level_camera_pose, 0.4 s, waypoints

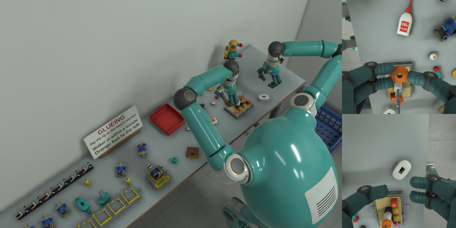R 457 1355 1218, 1 100 0, 65 -1 -76, 29, tips 0 -24 130, 12 23 131, -12 22 130. L 231 1340 1087, 0 100 0, -56 0 83, 18, tips 0 20 130, 12 -14 131, -12 -15 131. Base. Camera 1475, -3 80 60, 100 3 0
R614839555501600500565499424029t500500500i500500500m500500500 L558835522500600500444500583018t500500500i500500500m500500500 B500500500

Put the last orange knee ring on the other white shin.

R614839555501600500565499424030t500499500 L580835534500600501435499576004t500493497i500506497m500507497
